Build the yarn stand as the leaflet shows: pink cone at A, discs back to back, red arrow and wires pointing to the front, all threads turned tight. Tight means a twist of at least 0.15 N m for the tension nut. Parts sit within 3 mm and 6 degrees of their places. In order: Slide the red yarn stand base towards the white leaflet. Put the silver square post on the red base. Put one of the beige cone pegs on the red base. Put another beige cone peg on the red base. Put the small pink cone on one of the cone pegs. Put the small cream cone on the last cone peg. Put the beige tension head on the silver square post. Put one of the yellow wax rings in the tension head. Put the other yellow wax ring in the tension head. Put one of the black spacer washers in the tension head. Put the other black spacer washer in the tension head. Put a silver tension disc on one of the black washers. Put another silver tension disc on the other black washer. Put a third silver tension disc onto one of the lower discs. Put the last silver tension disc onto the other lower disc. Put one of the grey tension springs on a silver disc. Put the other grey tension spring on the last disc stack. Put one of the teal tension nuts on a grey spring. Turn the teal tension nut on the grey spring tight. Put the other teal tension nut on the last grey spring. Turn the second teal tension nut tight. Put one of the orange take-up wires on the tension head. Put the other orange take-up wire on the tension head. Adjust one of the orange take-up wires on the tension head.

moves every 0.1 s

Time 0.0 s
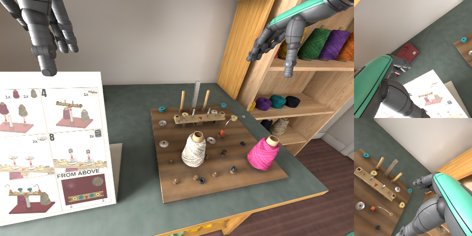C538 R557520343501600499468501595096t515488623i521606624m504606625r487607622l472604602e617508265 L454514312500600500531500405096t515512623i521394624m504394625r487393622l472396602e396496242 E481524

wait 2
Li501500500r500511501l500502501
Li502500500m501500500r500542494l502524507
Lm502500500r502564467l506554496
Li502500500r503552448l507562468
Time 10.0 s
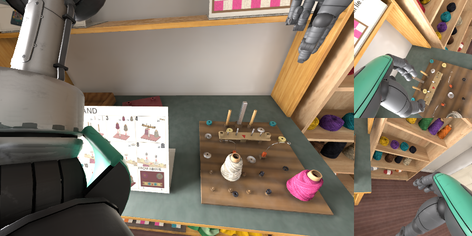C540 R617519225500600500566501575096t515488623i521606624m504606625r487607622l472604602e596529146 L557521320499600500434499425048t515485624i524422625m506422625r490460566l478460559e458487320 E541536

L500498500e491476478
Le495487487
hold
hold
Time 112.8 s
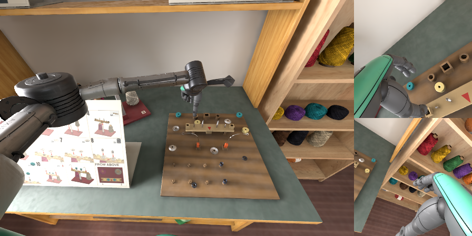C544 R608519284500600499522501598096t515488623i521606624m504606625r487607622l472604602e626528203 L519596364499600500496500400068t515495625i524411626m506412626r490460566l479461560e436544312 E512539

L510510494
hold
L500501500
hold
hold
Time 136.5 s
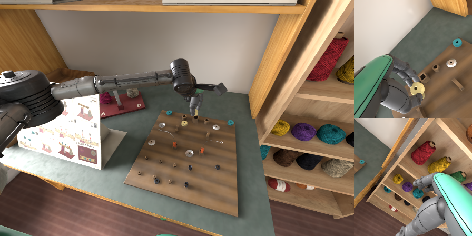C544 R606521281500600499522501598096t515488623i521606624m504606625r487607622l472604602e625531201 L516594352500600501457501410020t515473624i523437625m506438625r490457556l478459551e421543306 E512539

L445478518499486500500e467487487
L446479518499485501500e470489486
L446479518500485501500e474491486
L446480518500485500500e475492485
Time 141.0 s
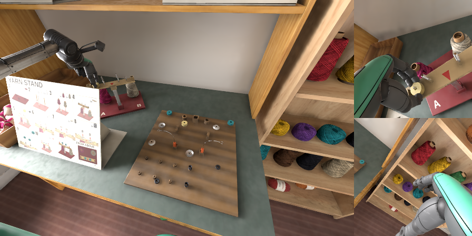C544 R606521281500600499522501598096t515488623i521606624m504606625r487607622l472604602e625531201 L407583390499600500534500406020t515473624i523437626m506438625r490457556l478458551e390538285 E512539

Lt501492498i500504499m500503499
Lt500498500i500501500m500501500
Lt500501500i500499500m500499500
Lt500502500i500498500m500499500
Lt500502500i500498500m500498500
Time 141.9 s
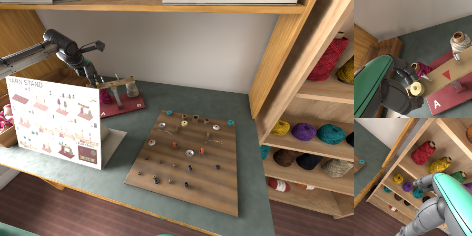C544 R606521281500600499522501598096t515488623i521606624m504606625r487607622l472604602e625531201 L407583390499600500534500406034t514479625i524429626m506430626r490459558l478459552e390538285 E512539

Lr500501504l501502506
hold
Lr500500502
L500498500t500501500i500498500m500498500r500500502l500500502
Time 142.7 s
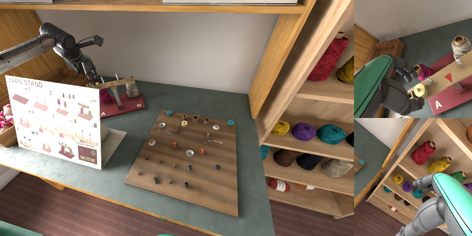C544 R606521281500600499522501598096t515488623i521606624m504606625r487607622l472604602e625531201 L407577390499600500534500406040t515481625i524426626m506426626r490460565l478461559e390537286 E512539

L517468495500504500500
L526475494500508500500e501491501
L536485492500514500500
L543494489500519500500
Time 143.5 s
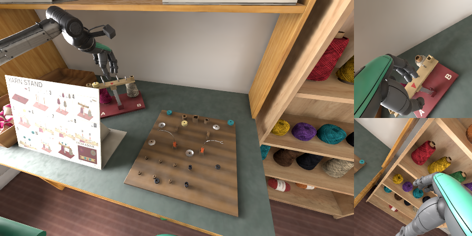C544 R606521281500600499522501598096t515488623i521606624m504606625r487607622l472604602e625530200 L434569383499600501491501400040t515481625i524425626m506426626r490460566l478461559e390536286 E512539

L535515491500527499500
L533515492500527499500
L532515492500526499500e505503506
L531515492500526499500e505502505
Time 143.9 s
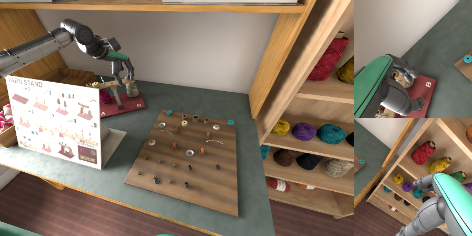C544 R606521281500600499522501598096t515488623i521606624m504606625r487607622l472604602e625530200 L448576379499600501455500411040t515481625i524425626m506426626r490460566l478461559e391538287 E512539

L530515492500526499500
L530516492500526500500
L529517493500526500500
L529517493500527500500
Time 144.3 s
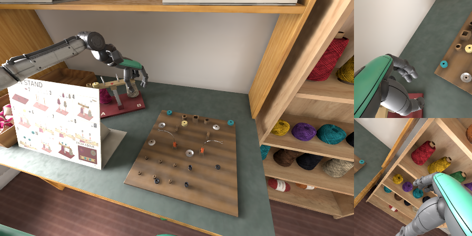C544 R606521281500600499522501598096t515488623i521606624m504606625r487607622l472604602e625531200 L460582376499600501427500432040t515481625i524425626m506426626r490460566l478461559e395540291 E512539

L529518493500527500500
L530518492500526500500
L531519492500526500500
L531519492500526500500
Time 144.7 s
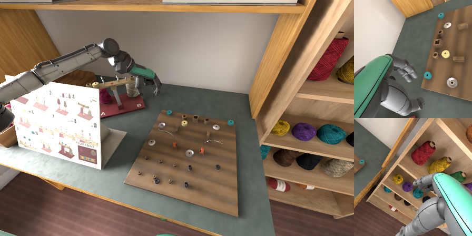C544 R606521281500600499522501598096t515488623i521606624m504606625r487607622l472604602e625530200 L470588373499600501409500459040t515481625i524425626m506426626r490460566l478461559e402544297 E512539

L532521492500526500500
L534523491500526500500e531509517
L537526490499527500500e536509517
L539527490500526500500
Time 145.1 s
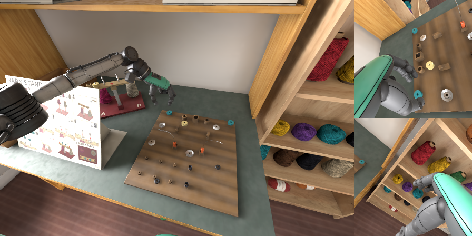C544 R606521281500600500522500598096t515488623i521606624m504606625r487607622l472604602e625531200 L485599369500600500400500499040t515481625i524425626m506426626r490460566l478461559e415548303 E512539

L542531489500524500500
L542532490500520500500
L539533490500513500500
L532530492500506500500
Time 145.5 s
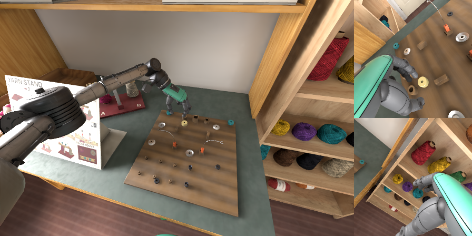C544 R606521281500600499522501598096t515488623i521606624m504606625r487607622l472604602e624530200 L502611365500600500404500527040t515481625i524425626m506426626r490460566l478461559e432554307 E512539

L521524494501502500500
L511515497
L503507499
hold
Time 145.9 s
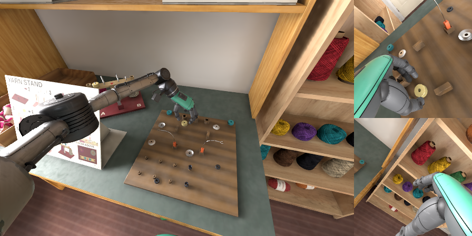C544 R606521281500600499522501598096t515488623i521606624m504606625r487607622l472604602e624530200 L508618363500600500404500528040t515481625i524425626m506426626r490460566l478461559e437558307 E512539

hold
hold
L499504501
L499509501
L499512501
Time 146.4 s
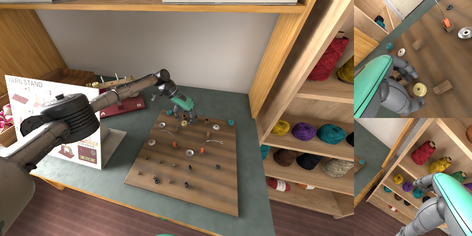C544 R606521281500600499522501598096t515488623i521606624m504606625r487607622l472604602e624530200 L507619364500600501404500528040t515481625i524425626m506426626r490460566l478461559e437558307 E512539

L500511500
hold
hold
hold
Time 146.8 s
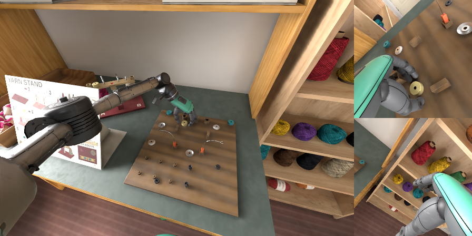C544 R606521281500600499522501598096t515488623i521606624m504606625r487607622l472604602e624530200 L507623363500600500404500528040t515481625i524425626m506426626r490460566l478461559e438560307 E512539

L499500500t500494500i500507500m500506500
hold
Li500507500m500506500
Lt500495500i500507500m500506500
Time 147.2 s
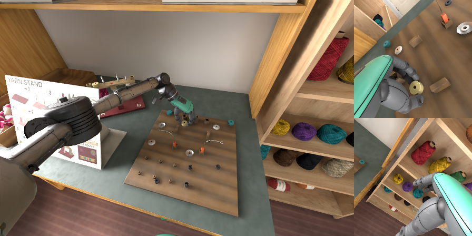C544 R606521281500600499522501598096t515488623i521606624m504606625r487607622l472604602e625530200 L507623364500600501404500528028t515475625i524433626m506432626r490460566l478461559e438560307 E512539

Lt500495500i500507500m500506500
Li500507500m500506500
Lt500500499i500503499m500503499
Lt500495499i499504499
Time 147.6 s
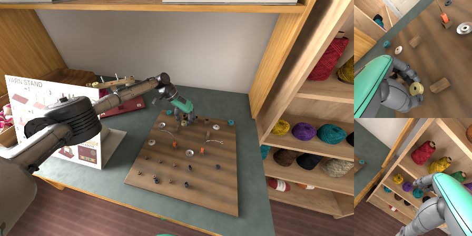C544 R606521281500600499522501598096t515488623i521606624m504606625r487607622l472604602e624530200 L507623364500600501404500528022t515474625i524438626m506437626r490460566l478461559e438560307 E512539

Lt501489497i499504498m500503498r500500498l501500498
Lt501485496i499505498m500504498r500500497
Li499506498m500505498l501499497
Lt501488497i499507498m500506498r500500497
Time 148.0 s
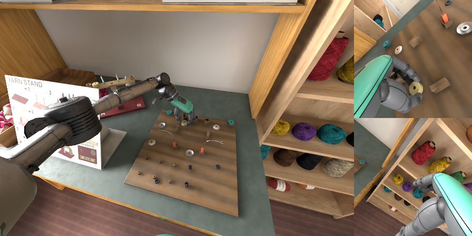C544 R606521281500600499522501598096t515488623i521606624m504606625r487607622l472604602e624530200 L507623364500600501404500528019t515471624i524438626m506436625r490460563l479460557e438560307 E512539

Lr500500497l501500498
Ll500500498
Lr500500497l500500498
L500499500
L500495500t502488497r500499497l500499498
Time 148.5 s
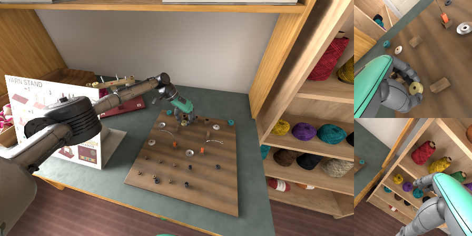C544 R606521281500600499522501598096t515488623i521606624m504606625r487607622l472604602e625530200 L507623364500600500404500528019t515472624i524438626m506436625r490460559l479460554e438560307 E512539

L500489500
L496480502e494488504
L491472505499499500500r499499498l500499498
L481465510499492500500
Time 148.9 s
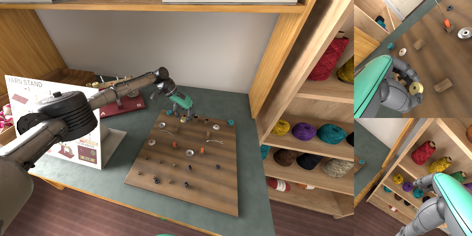C544 R606521281500600499522501598096t515488623i521606624m504606625r487607622l472604602e624530200 L506616365500600500404500528019t515472624i524438626m506436625r490459557l479459552e436556307 E512539

L473462514500484500500
L468465517500477500500r500498499
L469470516500474500500
L471476515499473500500
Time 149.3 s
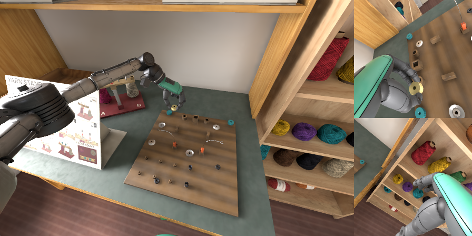C544 R606521281500600499522501598096t515488623i521606624m504606625r487607622l472604602e625530200 L496604370500600500400500505019t515472624i524438626m506436625r490458556l478458551e423550306 E512539

L473479514500473500500e470488490
L474481514500474500500e473486490
L475482513500474500500
L475484513500473500500
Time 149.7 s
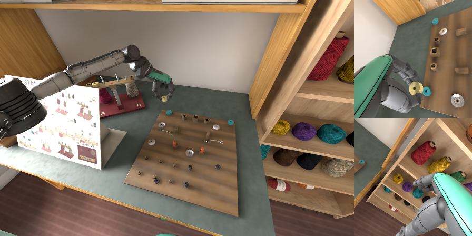C544 R606521281500600499522501598096t515488623i521606624m504606625r487607622l472604602e624530200 L484595376500600500407500464019t515472624i524438626m506436625r490457556l478458551e412545302 E512539

L476485512500473500500
L476485512500473500500
L476485513500474500500
L475485513500473500500
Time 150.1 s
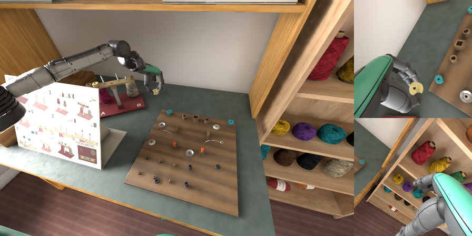C544 R606521281500600499522501598096t515488623i521606624m504606625r487607622l472604602e624530200 L474589382500600500426500433019t515472624i524438626m506436625r490457556l478458551e406542299 E512539

L475486513500473500500
L474486514500473500500e493488495
L473485515500473500500
L470484516500473500500
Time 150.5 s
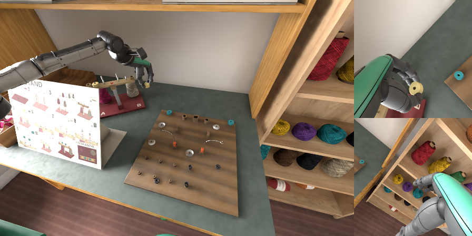C544 R606521281500600499522501598096t515488623i521606624m504606625r487607622l472604602e625530200 L464583388500600500455500410019t515472624i524438626m506436625r490457556l478458551e403537297 E512539

L468485517500473501500
L463483519500474501500
L460483521500476501500
L460486521500483500500
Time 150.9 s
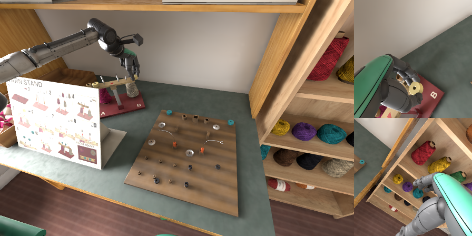C544 R606521281500600499522501598096t515488623i521606624m504606625r487607622l472604602e624530200 L450577395500600500490500401019t515472624i524438626m506436625r490457556l478458551e404535298 E512539

L465492518500491500500
L476499512
L487504507
L495505503
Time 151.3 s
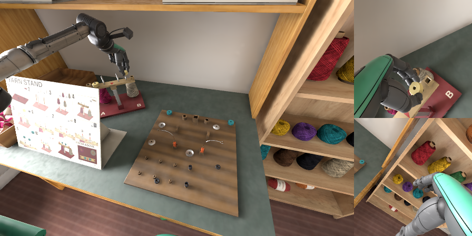C544 R606521281500600499522501598096t515488623i521606624m504606625r487607622l472604602e625530200 L440575401500600499498499400019t515472624i524438626m506436625r490457556l478458551e405535299 E512539

hold
hold
hold
L500499500501499501500
L501499500502499501500e499496500
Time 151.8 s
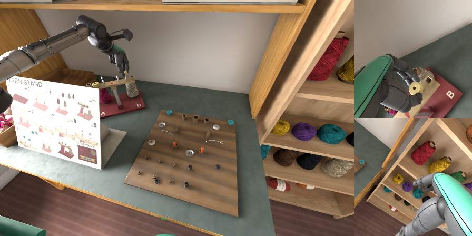C544 R606521281500600499522501598096t515488623i521606624m504606625r487607622l472604602e624530200 L439576401500600500498500400019t515472624i524438626m506436625r490457556l478458551e405535299 E512539

L501501501502500501500
L501503500
L500506500
L500505500
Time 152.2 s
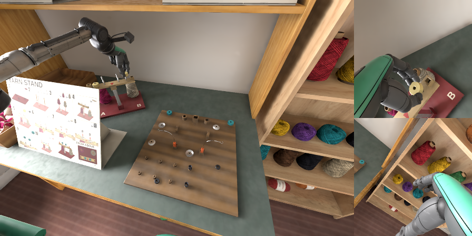C544 R606521281500600499522501598096t515488623i521606624m504606625r487607622l472604602e625531201 L439577402499600502498502400019t515472624i524438626m506436625r490457556l478458551e405535299 E512539

L500504500
L500502500
L500502500
L500504500
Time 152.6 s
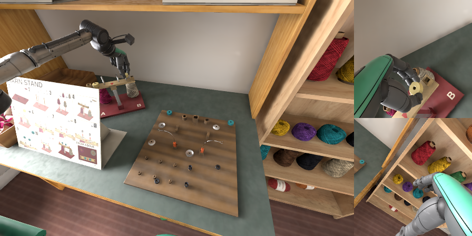C544 R606521281500600499522501598096t515488623i521606624m504606625r487607622l472604602e625531200 L439579402499600502498502400019t515472624i524438626m506436625r490457556l478458551e405535299 E512539

L500505499
L500506499
L500506500
L500506500
